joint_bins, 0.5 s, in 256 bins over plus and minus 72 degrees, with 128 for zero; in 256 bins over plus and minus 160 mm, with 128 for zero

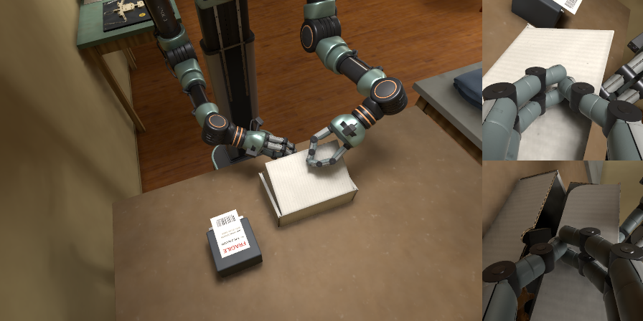R joints -13 -6 97 62 -58 -75, 455 -24 118, 50 78 -37, 33 23 92, 0, tips 0 -5 145, 12 5 146, -12 4 146. L joints 19 -6 76 51 -91 30, 524 2 163, 2 -83 -56, -91 -25 34, 0, tips 0 4 145, 12 -5 146, -12 -5 146. Torso joints 817. Base. Camera 856 -278 763, -56 14 -81, 38 92 -10

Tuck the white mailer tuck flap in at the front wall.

128 128 127 128 129 127 0 128 128 128 128 128 128 128 128 128 128 128 127 128 128 127 0 128 128 128 128 128 128 128 128 128 128 128 128 128
